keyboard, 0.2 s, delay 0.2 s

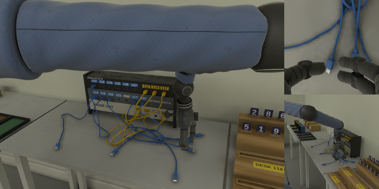R 167 584 830, 11 99 7, 34 -10 93, 22, tips 0 -23 159, 15 22 160, -15 22 160. Base. Camera 624, -1 39 92, 100 4 0

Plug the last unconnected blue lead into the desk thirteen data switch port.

> f10 i2 e1 l1 x6 thumb 0 -3 0 index 0 1 0 middle 0 1 0
